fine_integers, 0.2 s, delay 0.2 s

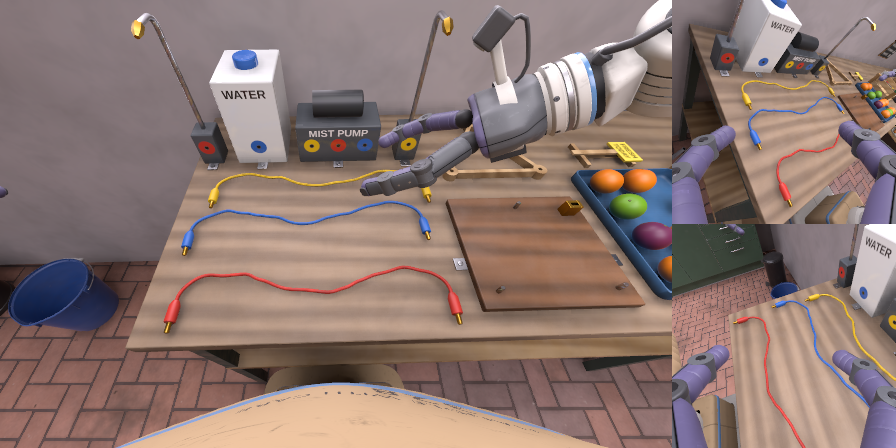R 335 -66 1107, 16 83 -53, 93 -31 -20, 91, tips 0 -57 146, 0 51 147. L 315 385 1095, 59 -68 -43, -42 -72 55, 91, tips 0 57 146, 0 -51 147. Base. Head -2 54. Camera 95 -2 1318, 58 -2 -81, -4 -100 0
33539,-6606,110726,-19106,-12157,-8653,9128,0,-5666,14629,0,5123,14690,31538,38533,109498,21645,-2164,9870,9130,0,5661,14647,0,-5129,14691,0,0,0,-372,9499

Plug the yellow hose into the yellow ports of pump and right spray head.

38489,-11774,106638,-23004,-10736,-5925,6212,0,-4395,14620,0,3285,14682,37870,33736,105244,21651,-790,5207,6332,0,4401,14648,0,-3369,14693,-2,-1,-1,-363,9498
